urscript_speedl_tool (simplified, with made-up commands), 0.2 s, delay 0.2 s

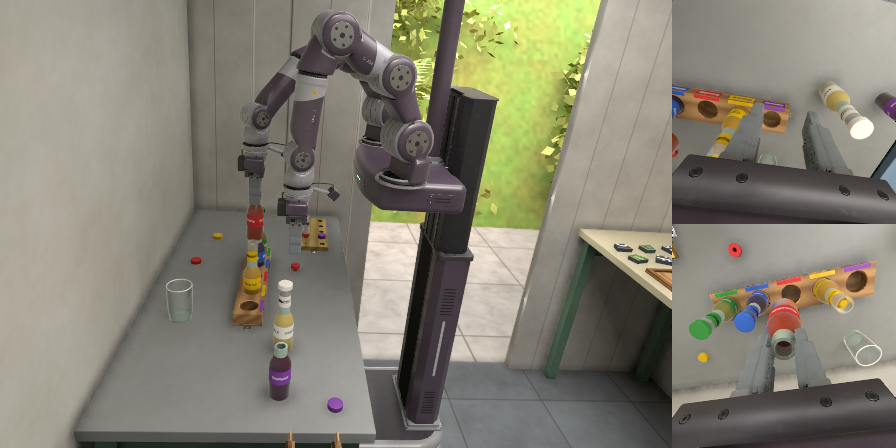R -184 471 1258, 1 100 1, 6 1 -100, 25. L -59 520 1083, 0 100 0, 6 0 -100, 44. Base. Camera 744, 3 39 92, 100 -8 0

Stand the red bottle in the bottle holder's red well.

right: speedl(in_tool([0.002, 0.031, 0.164, 0.00, 0.00, 0.00]), a=5)
right: rq_move(214)
left: speedl(in_tool([0.000, 0.000, 0.000, 0.00, 0.00, 0.00]), a=5)
left: rq_move(135)
set_base([0.000, 0.000, 0.00])
